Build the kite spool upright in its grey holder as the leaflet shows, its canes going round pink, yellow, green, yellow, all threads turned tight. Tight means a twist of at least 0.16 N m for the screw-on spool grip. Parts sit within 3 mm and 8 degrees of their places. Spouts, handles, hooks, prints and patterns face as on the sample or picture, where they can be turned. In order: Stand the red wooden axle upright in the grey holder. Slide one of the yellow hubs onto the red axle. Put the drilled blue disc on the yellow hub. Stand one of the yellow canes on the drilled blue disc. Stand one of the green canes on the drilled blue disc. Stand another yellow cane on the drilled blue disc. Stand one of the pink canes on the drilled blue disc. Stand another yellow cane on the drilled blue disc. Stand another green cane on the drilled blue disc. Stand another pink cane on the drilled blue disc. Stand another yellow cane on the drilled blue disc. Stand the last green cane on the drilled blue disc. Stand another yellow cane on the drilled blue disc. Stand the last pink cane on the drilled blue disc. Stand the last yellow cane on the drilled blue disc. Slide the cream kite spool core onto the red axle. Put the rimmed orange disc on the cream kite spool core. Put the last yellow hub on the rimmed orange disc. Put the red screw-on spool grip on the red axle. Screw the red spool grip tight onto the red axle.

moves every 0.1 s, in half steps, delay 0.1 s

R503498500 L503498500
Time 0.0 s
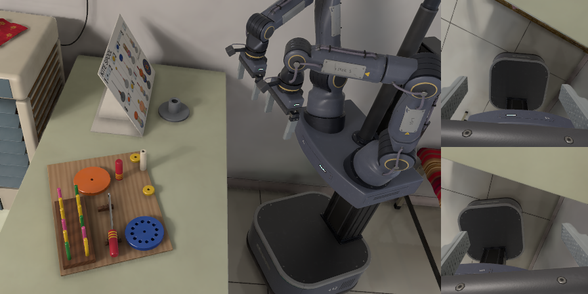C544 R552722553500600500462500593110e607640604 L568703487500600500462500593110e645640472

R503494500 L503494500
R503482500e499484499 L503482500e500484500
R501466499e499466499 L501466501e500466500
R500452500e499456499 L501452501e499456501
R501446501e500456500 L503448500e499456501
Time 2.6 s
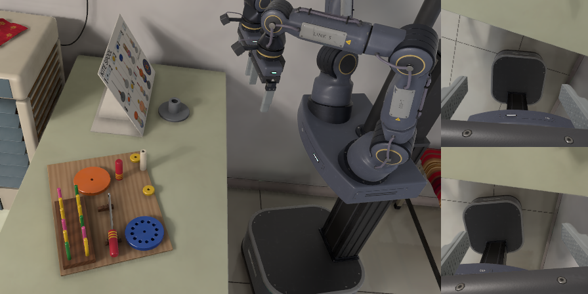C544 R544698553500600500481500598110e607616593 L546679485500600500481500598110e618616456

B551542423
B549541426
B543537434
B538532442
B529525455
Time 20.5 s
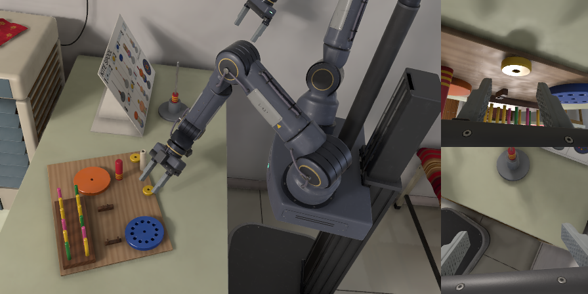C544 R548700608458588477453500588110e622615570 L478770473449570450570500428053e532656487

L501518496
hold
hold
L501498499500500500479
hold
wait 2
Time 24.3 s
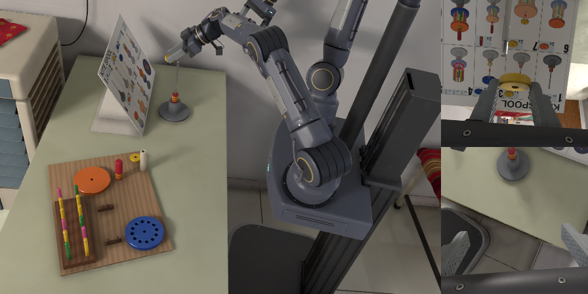C544 R548700608458588477453500588110e622615570 L483714575428569501499500400035e552651504

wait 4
L501496496
hold
hold
hold
L517502503
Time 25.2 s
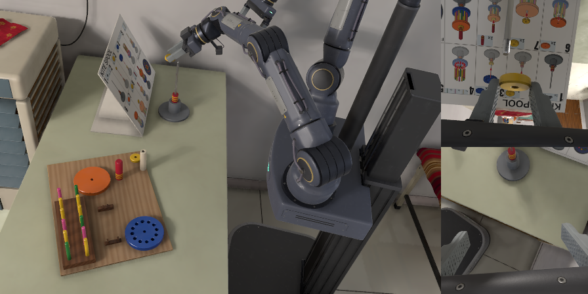C544 R548700608458588477453500588110e622615570 L482714575428569501499500400035e552652504

L531506508
L537508514
L531510511499500499500
L520512505
L508514500e494510503
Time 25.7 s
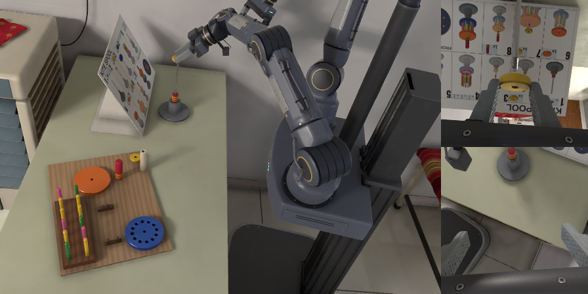C544 R548700608458588477453500588110e622615570 L489716578428570501499499400035e555652506

L503516497
L501514496
hold
L501500499
hold
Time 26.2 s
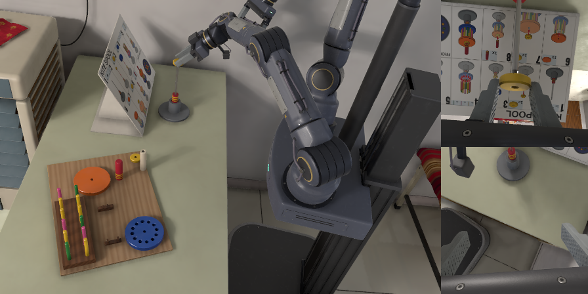C544 R548700608458588477453500588110e622615570 L489720578428570500499499400035e554653507

hold
L501522496
L501546496
L501562499
L501562499501500501500
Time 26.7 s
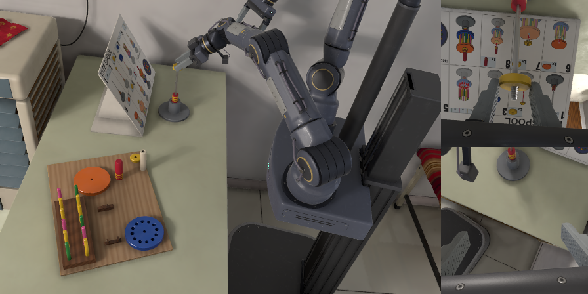C544 R548700608458588477453500588110e622615570 L489726578428570500499499400035e553655508

L503562497
L503564497
L501564499
L501564499
L501556499
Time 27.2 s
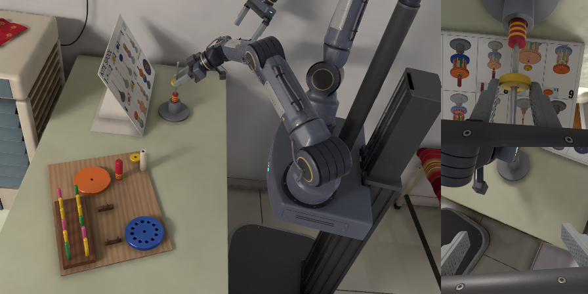C544 R548700608458588477453500588110e622615570 L489743578428569501499500400035e553664512

L503548497
L503534497
L501522499
L500508497
hold
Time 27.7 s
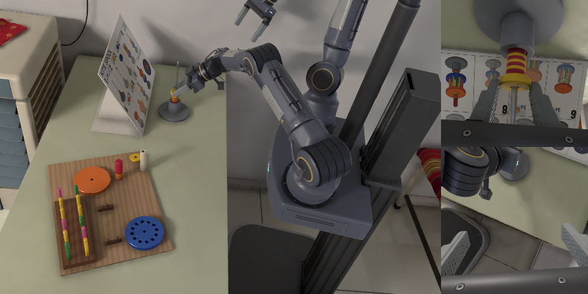C544 R548700608458588477453500588110e622615570 L489753578428569501499500400035e553671515

hold
hold
L501500499500500500518
hold
hold
hold
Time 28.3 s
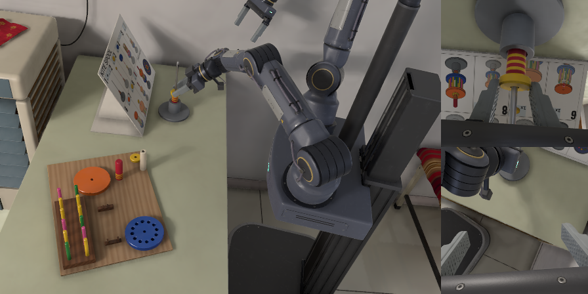C544 R548700608458588477453500588110e622615570 L489753578428569501499500400038e553671515

hold
hold
L511486497
L531468497
R497502483500498500460 L544456484501496499513
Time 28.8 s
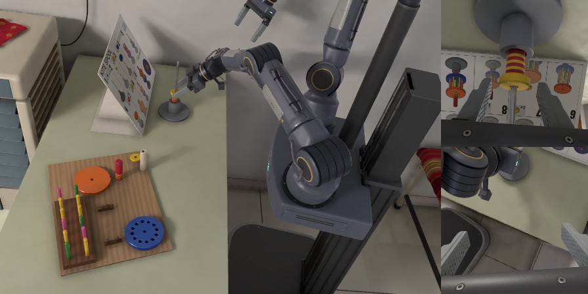C544 R548700608458588477453500588110e622615570 L491752578428569501499500400053e553670515

R487512459503494500460 L546454458506492494500
R475520431504488499460 L529468428510484490500
R466528411504486499500 L507490401513478484500e474434444
R462532401503484497500 L490508387514474483500e461446437
R462532399503484497470 L484510381515472481500
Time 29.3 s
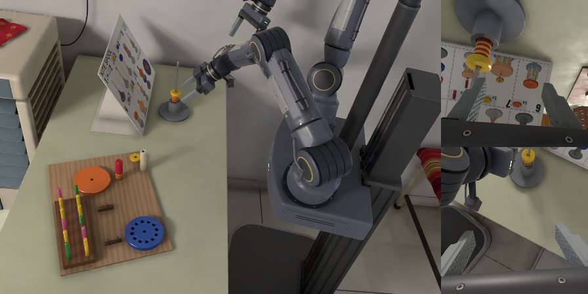C544 R542706594461589476446499584089e623615570 L497745562434575498511507401066e554653506

R462532396504482499500 L486510380515472481500
R463532397504484499500 L487510381515474481500
R463532397503484497500 L486510383515474481500
R462534396503484497500 L486508383515472481500
R461534397504482499500 L487508381515472481500
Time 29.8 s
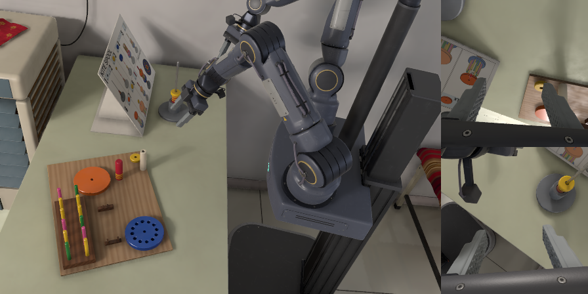C544 R531715568467591473434498575066e615615573 L493748532448585495536517408066e545641488

R461532397504482499500 L489508383515474481500
R462532396504484499500 L487510381515474481500
R462532399504484499500 L487510387514474483500
R462534399503484497500 L487508384514472483500
R462532401503484497500 L487508387515474481500
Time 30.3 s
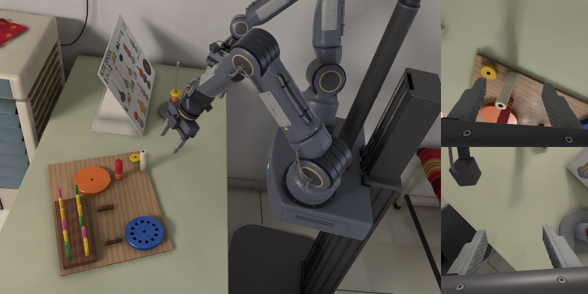C544 R521724541473592473423497564066e595617572 L490751502464593497560521423066e538635466

R463532400504484499500 L487508387515474481500
R463532400503484500500 L487508387514474483500
R462534399503482497500 L489508386514474483500
R461534400503482497500 L487508387515474481500
R462532401504484499500 L486506388515474481500
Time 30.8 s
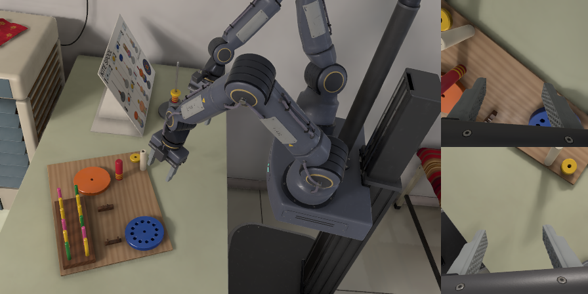C544 R510733515480594472414497551066e573622560 L486753473479598503579518442066e534635439

R463532400503484500500e437536424 L487506387515474481500
R462532401503484500500 L487506390514474483500
R462534401503484497500 L487508390514474483500
R462532404503484497500 L487508390515474481500
R462532404504484499500 L487508390515472481500
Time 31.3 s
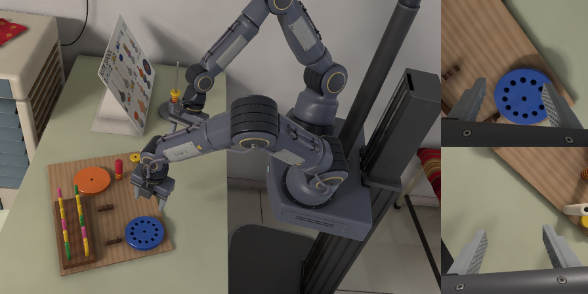C544 R500742489487595473408498538066e556632541 L482755443494599513593510465066e536641413

R462532404503484500500 L487510395515474484500
R463532403501484499500 L489516403514476486500
R462534401503484497500 L492532425510482487500
R462532404504484499500 L497546466
R464536409503484500500 L500544492
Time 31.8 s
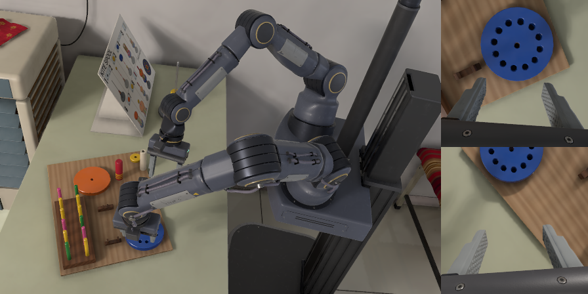C544 R489751463493597475403499524066e544649522 L478761420504597525599500485066e537653398

R468540418501486499500 L501522501
R475548442500490500500
R487554470
R496542493500498503500
R501522501
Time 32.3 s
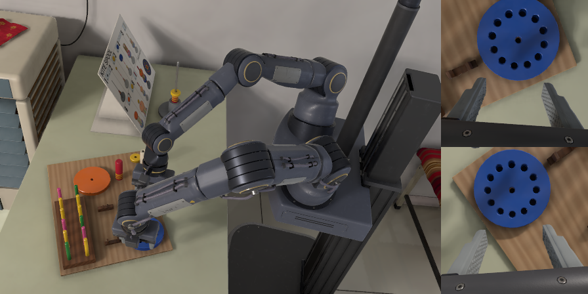C544 R483764447497597476401500515066e539671508 L478766419504597525599500485066e535657397

hold
hold
hold
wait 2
R503496506 L501498504
L503498506
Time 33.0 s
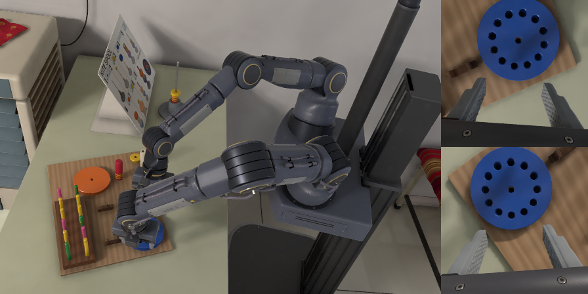C544 R483765447496597476401499514066e539673507 L478766419504597525599500485066e535657397

hold
hold
hold
R504516501499500499500 L503514500500498500500
R504532501 L503528500
R501540501 L503536500
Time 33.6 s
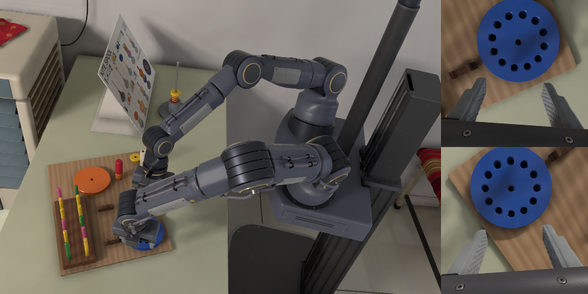C544 R483766448496597476401500514066e539674508 L478767420503597525599500485066e534657397

R501534501 L503532503
R501528499 L503526506
R501518496 L503516508
R501510490 L504508513
R501502487 L504502516
